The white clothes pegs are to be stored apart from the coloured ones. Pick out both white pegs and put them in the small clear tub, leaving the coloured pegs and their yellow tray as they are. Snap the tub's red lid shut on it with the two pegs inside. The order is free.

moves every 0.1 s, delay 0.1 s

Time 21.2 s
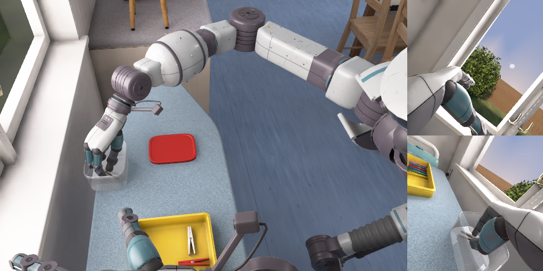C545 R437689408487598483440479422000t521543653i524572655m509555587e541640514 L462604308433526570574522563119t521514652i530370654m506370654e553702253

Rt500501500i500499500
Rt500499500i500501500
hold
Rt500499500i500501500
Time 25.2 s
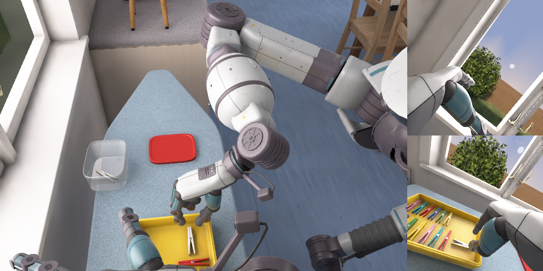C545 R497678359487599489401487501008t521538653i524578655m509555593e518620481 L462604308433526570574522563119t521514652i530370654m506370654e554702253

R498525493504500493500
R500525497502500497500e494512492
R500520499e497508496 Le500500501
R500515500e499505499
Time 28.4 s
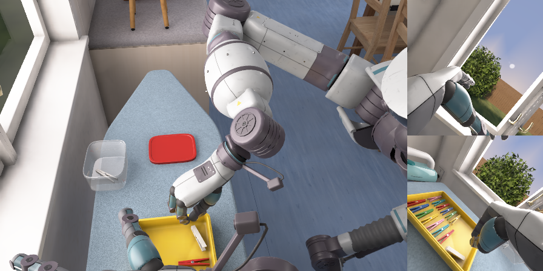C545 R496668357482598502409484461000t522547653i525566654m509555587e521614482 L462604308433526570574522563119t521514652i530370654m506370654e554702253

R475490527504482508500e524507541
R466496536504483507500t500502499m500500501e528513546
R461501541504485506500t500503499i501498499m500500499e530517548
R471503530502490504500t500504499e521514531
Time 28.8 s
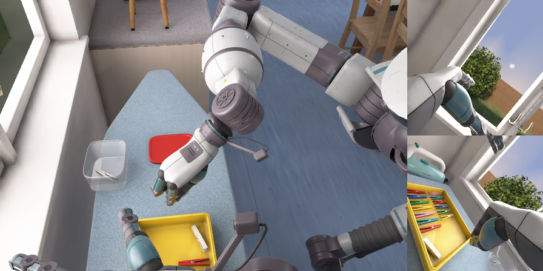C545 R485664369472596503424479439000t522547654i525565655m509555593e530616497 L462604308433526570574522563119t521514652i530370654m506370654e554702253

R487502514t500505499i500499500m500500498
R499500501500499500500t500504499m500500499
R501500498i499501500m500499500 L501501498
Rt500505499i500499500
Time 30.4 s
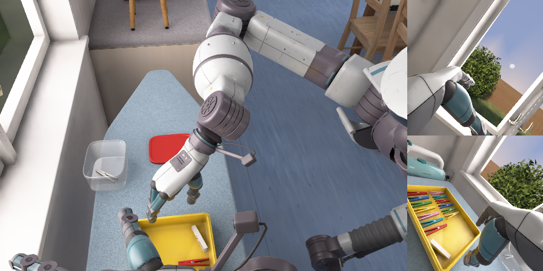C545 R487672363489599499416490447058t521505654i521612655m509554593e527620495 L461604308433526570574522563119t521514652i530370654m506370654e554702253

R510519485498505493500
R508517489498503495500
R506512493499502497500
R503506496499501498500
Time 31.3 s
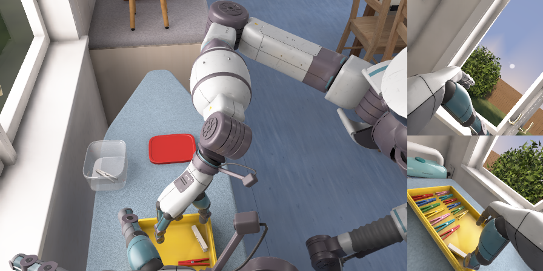C545 R492680357499600496412497454061t521503654i521613655m509554593e522623488 L462604308433526570574522563119t521514652i530370654m506370654e554702253

R497517502
R498517501
R500515500
R500511499
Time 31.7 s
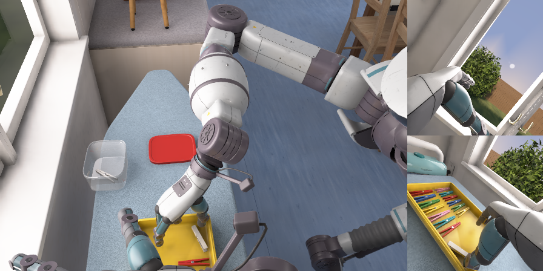C545 R491686357500600496412498453061t521503654i521613655m509554593e522627488 L462604308433526570574522563119t521514652i530370654m506370654e554702253

hold
R500502500
Re501496501
hold
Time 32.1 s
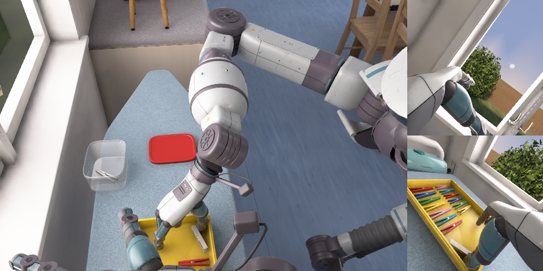C545 R491689357499600496412497453061t521503654i521613655m509554593e521628488 L462604308433526570574522563119t521514652i530370654m506370654e554702253

hold
hold
hold
Ri500499500
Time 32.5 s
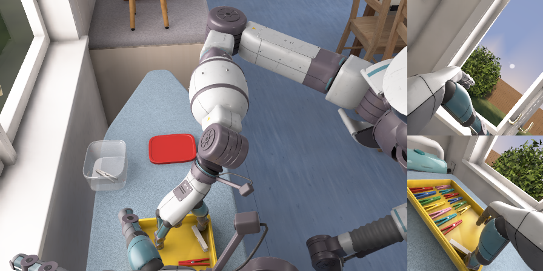C545 R491689357499600495412497453060t521503654i521613655m509554593e521627488 L462604308433526570574522563119t521514652i530370654m506370654e555702253

Rt500504500i500496500
Rt500507500i500492500
Rt500510500i500490500
Rt500510500i500489500
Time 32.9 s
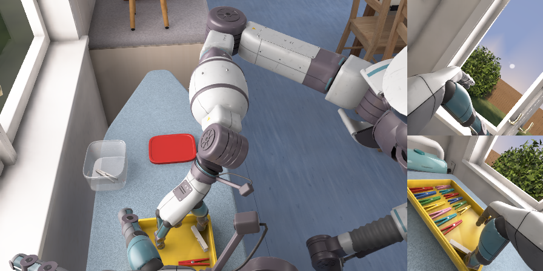C545 R491689357499600495412497453057t521505654i521611655m509554593e521627488 L462604308433526570574522563119t521514652i530370654m506370654e555702253

Rt500510500i500489500
Rt500509500i500489500
Rt500509500i501489500
Rt500509500i501489500
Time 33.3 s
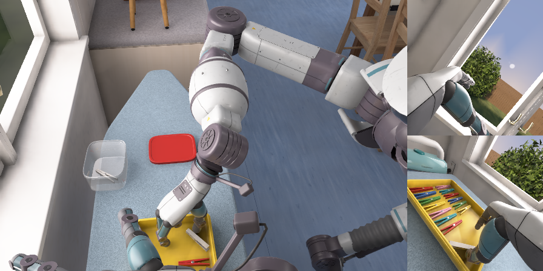C545 R491689357499600495412497453036t521518654i521595655m509554593e521627488 L462604308433526570574522563119t521514652i530370654m506370654e555702253

Rt500510500i501489500
Rt500510500
Rt500511500i501494500
Rt500502499
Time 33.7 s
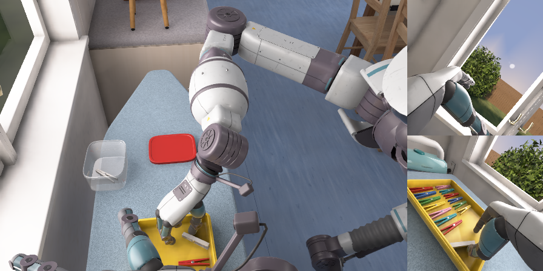C545 R491689357499600495412497453019t521529654i523583655m509554593e521627488 L462604308433526570574522563119t521514652i530370654m506370654e555702253

Rt501508498i502489498m500500498
Rt500501500i500498500m500501500
Rt500502500i500498500
Rt500509498i501493498m500500498
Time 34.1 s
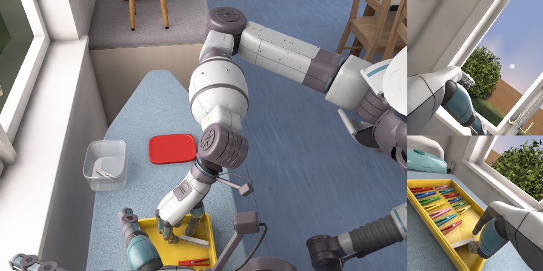C545 R491689357499600495412497453007t522537653i524574654m509554592e521627488 L462604308433526570574522563119t521514652i530370654m506370654e555702253

Rt500501500i500502500m500500501
Ri499504501
hold
hold
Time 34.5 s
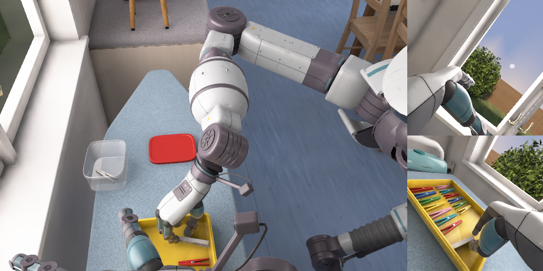C545 R491689357499600495412497453006t522539653i524576654m509554593e521627488 L462604308433526570574522563119t521514652i530370654m506370654e555702253

R501498500500492500500t500498500i500502500
R503495499500484500500
R505495499500480500500
R507496498499479500500
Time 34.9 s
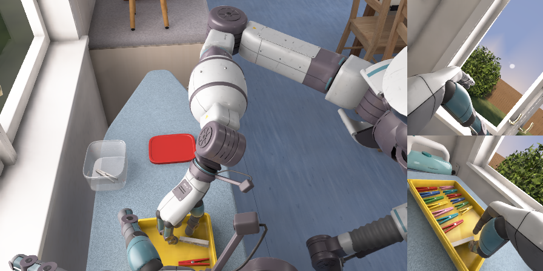C545 R491688357500600496417497445010t522537653i523579655m509555593e522628490 L462604308433526570574522563119t521514652i530370654m506370654e555702253

R508499497499479499500e506500510
R508500496499479499500
R509501496500479499500
R508502497500479499500
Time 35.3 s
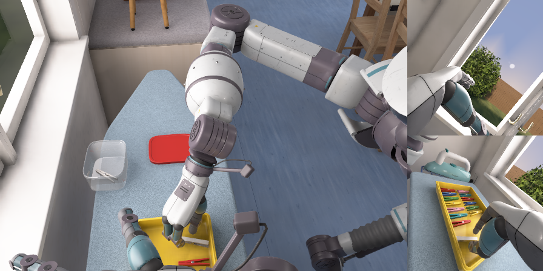C545 R495687356501600495436497423011t522536653i523579655m509555593e525628493 L462604308433526570574522563119t521514652i530370654m506370654e554702253

R506504498499479499500
R503505499499480499500
R502506500499487500500
R500506500e500503500
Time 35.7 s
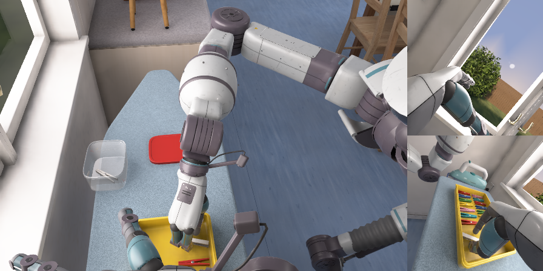C545 R498689355503600495461497408011t522536653i523579655m509555593e525631494 L462604308433526570574522563119t521514652i530370654m506370654e554702253

R501505500e500499499
hold
Rt500500501
hold
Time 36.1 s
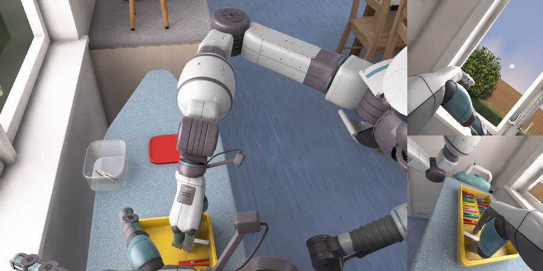C545 R498690355503600495465497406010t521537653i523579655m509555593e525631494 L462604308433526570574522563119t521514652i530370654m506370654e554702253

R500503500500500500500
hold
hold
Rt500504500i500496500
Rt500505500i500495500
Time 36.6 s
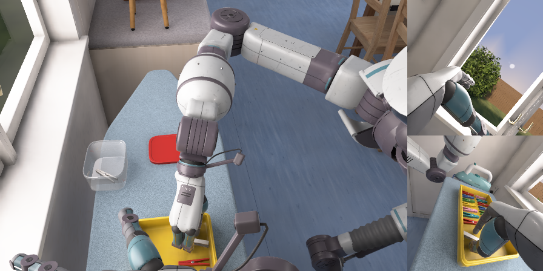C545 R498689355504600496465497406010t521537653i523579655m509555593e525631494 L462604308433526570574522563119t521514652i530370654m506370654e554702253

Rt500506500i500495500
Rt501506500i501494500
Rt500506500i500494500
Rt500506500i501494500
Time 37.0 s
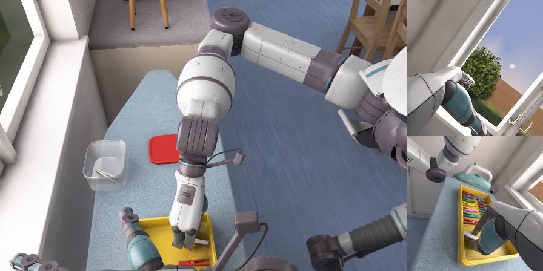C545 R498689355504600496465497406004t521540654i524575655m509555593e525631494 L462604308433526570574522563119t521514652i530370654m506370654e554702253

Rt500507499i501494500
Rt500504498i501496498m500500498
R499503500m500500496
R499500500
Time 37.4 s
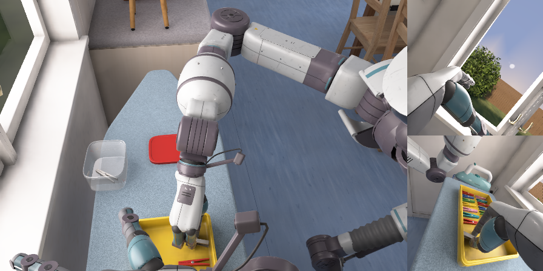C545 R498689355504600495465497406000t521544654i524570656m509555593e525631494 L462604308433526570574522563119t521514652i530370654m506370654e554702253

R500495500i500497499m500500496
R500488500
R501480500500500501500
R501473500500500503500
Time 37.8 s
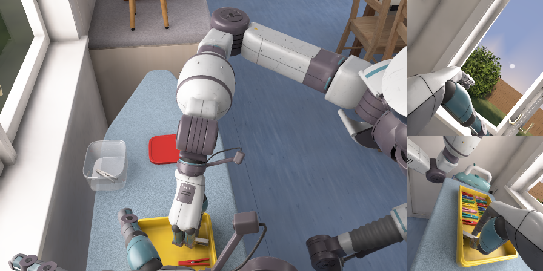C545 R498687355504600495465497406000t521544653i524571655m509555588e525631494 L461604308433526570574522563119t521514652i530370654m506370654e554702253

R501463501500501507500e505478503
R501453503500502512500e509470506
R494454511499502515500
R481467524499502515500
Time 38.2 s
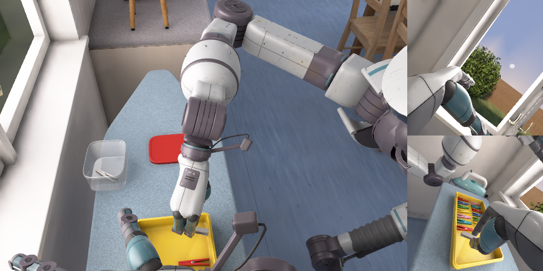C545 R497674355495600495464494407000t521544653i524571655m509555588e527623495 L461604308433526570574522563119t521514652i530370654m506370654e555702253

R466482536500502513500
R459495542500501510500e522508530
R458502542500501507500e521511528
R459505542500501506500e521512527
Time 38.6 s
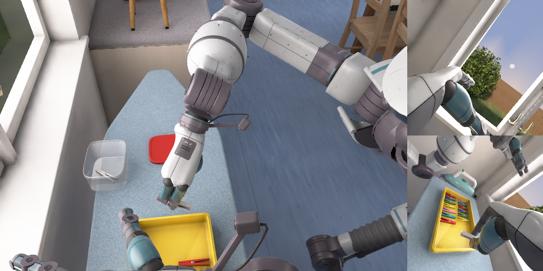C545 R488664365478597496464487408000t521544653i524571655m509555587e535622505 L462604308433526570574522563119t521514652i530370654m506370654e555702253

R460504542500501507500e520510523
R459504542500501507500
R459504542500501507500
R459505542500501507500
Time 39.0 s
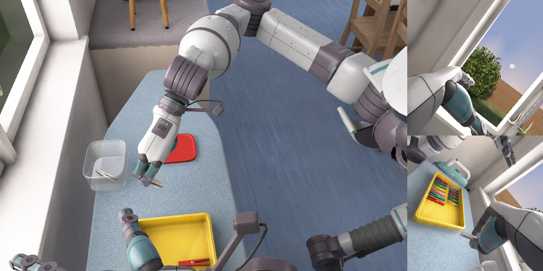C545 R470666385468595495464483408000t521544653i524571655m509555587e543626514 L462604308433526570574522563119t521514652i530370654m506370654e555702253

R459504542500501507500e515508515
R459503542500501507500
R463503538500501506500
R469504532500501505500
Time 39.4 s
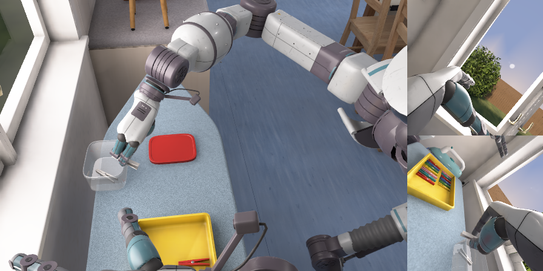C545 R453667402459591495465480408000t521544653i524571655m509555587e549630520 L462604308433526570574522563119t521514652i530370654m506370654e555702253

R478502522500501504500
hold
R498500502
hold
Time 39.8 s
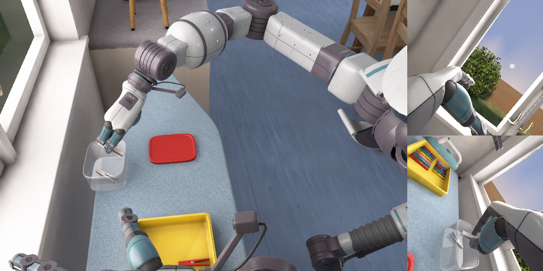C545 R444668411455589496465478409000t521544653i524571655m509555587e551633522 L461604308433526570574522563119t521514652i530370654m506370654e555702253

R500500500
R499501500500500499500
R495505500500500493500
R492511499499500485500e485496487
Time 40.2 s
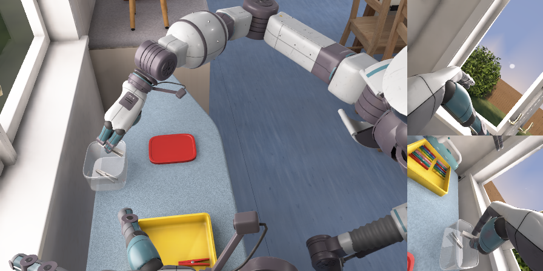C545 R444668411455589496465478409000t521544653i524571655m509555587e551633522 L462604308433526570574522563119t521514652i530370654m506370654e555702253

R489515498499500480500
R489516498499499480500
R489516499499499480500
R490516499499500481500
